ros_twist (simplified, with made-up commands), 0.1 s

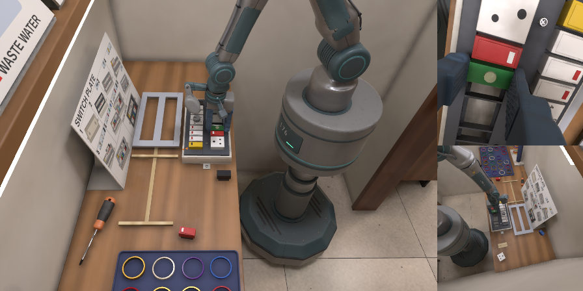R 435 -91 909, 8 -4 -100, 91 -40 9, 44. Base. Camera 766 616 1731, -30 -57 -76, -91 42 4

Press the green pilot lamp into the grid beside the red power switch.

twist: {linear: {x: 0.000, y: 0.000, z: 0.000}, angular: {x: 0.00, y: 0.00, z: 0.00}}
gripper: {position: 0.059}
cmd_vel: {linear: {x: 0.000, y: 0.000}, angular: {z: 0.00}}
